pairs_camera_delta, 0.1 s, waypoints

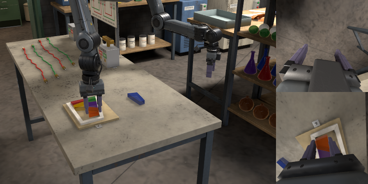R -184 71 1305, 1 90 43, -96 12 -24, 42. L 408 -113 1781, 1 90 43, -36 40 -84, 94. Base. Camera 674, -1 -90 -43

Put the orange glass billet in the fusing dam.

R: position x=+0 y=+5 z=+2 rotation rx=-0.2 ry=+0.7 rz=-0.1 grip=-10 | L: position x=+0 y=+0 z=+0 | base forward=+0 left=+0 turn_left=+0.0
